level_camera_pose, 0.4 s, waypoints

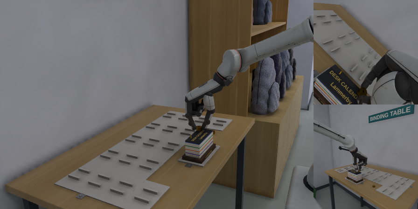R 150 441 1107, -1 100 -1, -95 0 31, 6, tips 19 47 176, 23 86 178, 9 63 100, -14 58 89, -30 57 80. Base. Camera 542, -1 30 95, 100 5 0
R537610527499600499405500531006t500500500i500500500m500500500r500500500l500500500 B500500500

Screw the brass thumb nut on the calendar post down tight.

R537610527500600499405500531012t499495500i502504500m500500499r500500499
